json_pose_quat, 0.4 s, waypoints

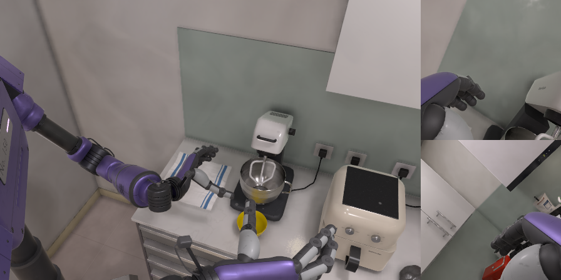R 790 -444 610, 70 70 -11, 71 -71 2, 168, tips 26 -18 216, 37 182 218, 7 183 219, -22 184 213, -49 181 180. L 819 66 253, 90 -7 -44, -9 -100 -1, 168, tips 26 43 201, 37 -207 201, 7 -207 202, -22 -208 195, -49 -204 162. Camera 450 -864 1334, 24 71 -67, 95 -32 -1
{"right": {"position": [0.790, -0.444, 0.610], "rotation": [0.249, -0.685, -0.290, -0.620], "gripper": 0.168, "thumb": [0.026, -0.018, 0.216], "index": [0.037, 0.182, 0.218], "middle": [0.007, 0.183, 0.219], "ring": [-0.022, 0.184, 0.213], "little": [-0.049, 0.181, 0.180]}, "left": {"position": [0.819, 0.066, 0.253], "rotation": [0.017, 0.847, -0.040, 0.530], "gripper": 0.168, "thumb": [0.026, 0.043, 0.201], "index": [0.037, -0.207, 0.201], "middle": [0.007, -0.207, 0.202], "ring": [-0.022, -0.208, 0.195], "little": [-0.049, -0.204, 0.162]}}

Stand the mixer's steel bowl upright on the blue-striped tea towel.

{"right": {"rotation": [0.250, -0.684, -0.290, -0.620]}, "left": {"rotation": [0.027, 0.850, -0.046, 0.524], "thumb": [0.027, 0.043, 0.201], "middle": [0.007, -0.208, 0.202], "ring": [-0.022, -0.208, 0.196]}}
